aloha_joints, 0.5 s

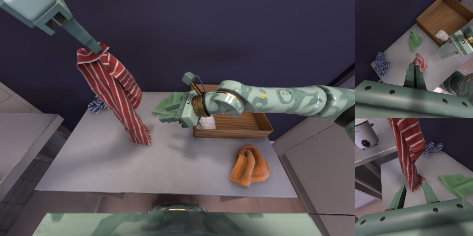R joints 88 39 -89 127 -132 42 14, 417 39 1023, 24 80 -55, 96 -28 1, 42. L joints 125 54 -77 116 140 -110 45, 448 190 1228, 40 -23 -89, -80 -56 -21, 2. Torso joints 309. Base. Head 0 52. Camera 153 0 1337, 62 0 -79, 0 -100 0
[2.185, 0.936, -1.343, 2.022, 2.441, -1.928, 0.790, 0.02, 1.533, 0.677, -1.556, 2.217, -2.302, 0.736, 0.244, 0.38, 0.309, 0.000, 0.000, 0.000, 0.000, 0.908]

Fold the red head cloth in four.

[2.305, 0.853, -1.465, 2.015, 2.410, -1.972, 1.134, 0.01, 1.475, 0.639, -1.512, 2.312, -2.660, 0.931, 0.524, 0.34, 0.309, 0.000, 0.000, 0.000, 0.002, 0.907]
